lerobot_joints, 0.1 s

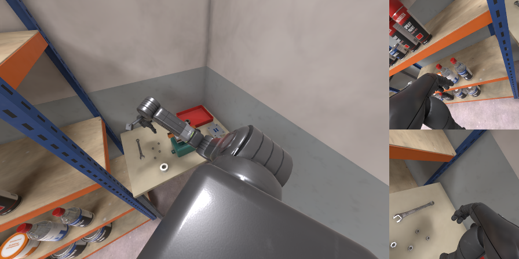R joints 24 27 -6 104 14 -91 10, 500 -352 196, -5 -17 -98, 99 -11 -3, 70, tips 15 5 124, 23 88 125, 6 90 125, -10 40 66, -21 39 59. L joints -11 6 -3 136 5 -88 3, 330 198 142, 0 0 -100, -100 8 0, 96, tips 15 12 123, 21 -106 124, 4 -106 125, -13 -107 122, -28 -104 102. Torso joints 384. Base. Head -58 47. Camera 33 -68 715, 36 -57 -74, -85 -53 0
{"right_j1.pos": 23.6, "right_j2.pos": 27.4, "right_j3.pos": -5.7, "right_j4.pos": 103.7, "right_j5.pos": 14.3, "right_j6.pos": -90.9, "right_j7.pos": 10.5, "right_grip.pos": 72, "right_thumb_x.pos": 15.4, "right_thumb_y.pos": 4.6, "right_thumb_z.pos": 124.3, "right_index_x.pos": 23.4, "right_index_y.pos": 88.1, "right_index_z.pos": 125.2, "right_middle_x.pos": 6.2, "right_middle_y.pos": 90.2, "right_middle_z.pos": 125.1, "right_ring_x.pos": -9.9, "right_ring_y.pos": 40.3, "right_ring_z.pos": 65.8, "right_little_x.pos": -21.4, "right_little_y.pos": 39.2, "right_little_z.pos": 59.3, "left_j1.pos": -10.7, "left_j2.pos": 6.4, "left_j3.pos": -3.3, "left_j4.pos": 136.0, "left_j5.pos": 4.9, "left_j6.pos": -87.6, "left_j7.pos": 3.1, "left_grip.pos": 100, "left_thumb_x.pos": 15.0, "left_thumb_y.pos": 12.0, "left_thumb_z.pos": 123.1, "left_index_x.pos": 21.1, "left_index_y.pos": -105.7, "left_index_z.pos": 124.2, "left_middle_x.pos": 4.0, "left_middle_y.pos": -106.2, "left_middle_z.pos": 125.3, "left_ring_x.pos": -12.6, "left_ring_y.pos": -106.9, "left_ring_z.pos": 121.5, "left_little_x.pos": -28.2, "left_little_y.pos": -104.4, "left_little_z.pos": 102.2, "t1.pos": 384.0, "forward.pos": 0.0, "left.pos": 0.0, "turn_left.pos": 0.0, "pan.pos": -58.1, "tilt.pos": 47.4}

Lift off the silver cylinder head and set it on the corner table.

{"right_j1.pos": 20.0, "right_j2.pos": 32.4, "right_j3.pos": -0.4, "right_j4.pos": 106.9, "right_j5.pos": 26.9, "right_j6.pos": -89.6, "right_j7.pos": 0.8, "right_grip.pos": 71, "right_thumb_x.pos": 14.4, "right_thumb_y.pos": 4.6, "right_thumb_z.pos": 124.3, "right_index_x.pos": 23.4, "right_index_y.pos": 89.1, "right_index_z.pos": 125.1, "right_middle_x.pos": 6.2, "right_middle_y.pos": 89.2, "right_middle_z.pos": 125.1, "right_ring_x.pos": -10.0, "right_ring_y.pos": 40.3, "right_ring_z.pos": 65.9, "right_little_x.pos": -20.4, "right_little_y.pos": 39.2, "right_little_z.pos": 59.8, "left_j1.pos": -10.7, "left_j2.pos": 6.4, "left_j3.pos": -3.3, "left_j4.pos": 136.0, "left_j5.pos": 4.8, "left_j6.pos": -87.6, "left_j7.pos": 3.1, "left_grip.pos": 100, "left_thumb_x.pos": 15.0, "left_thumb_y.pos": 12.0, "left_thumb_z.pos": 123.1, "left_index_x.pos": 21.1, "left_index_y.pos": -105.6, "left_index_z.pos": 124.2, "left_middle_x.pos": 4.0, "left_middle_y.pos": -106.2, "left_middle_z.pos": 125.3, "left_ring_x.pos": -12.6, "left_ring_y.pos": -106.9, "left_ring_z.pos": 121.5, "left_little_x.pos": -28.2, "left_little_y.pos": -104.3, "left_little_z.pos": 102.2, "t1.pos": 384.0, "forward.pos": 0.1, "left.pos": 0.0, "turn_left.pos": 0.0, "pan.pos": -58.0, "tilt.pos": 47.4}
